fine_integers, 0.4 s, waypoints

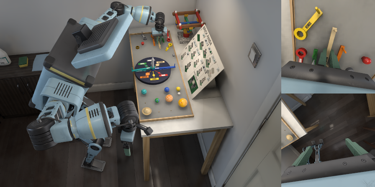R 444 -400 321, 0 0 -100, 0 -100 0, 110. L 435 637 20, -1 -1 -100, -96 -28 1, 12. Base. Camera 606 -919 1299, -13 62 -77, 98 18 -3
44450,-40029,32068,31415,2,14,11000,43548,63730,2024,25065,-18794,-5,1152,0,0,0

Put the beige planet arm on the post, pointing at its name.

44456,-40030,32064,31415,1,15,11000,43550,63727,3320,25057,-18793,5,774,-4,22,0
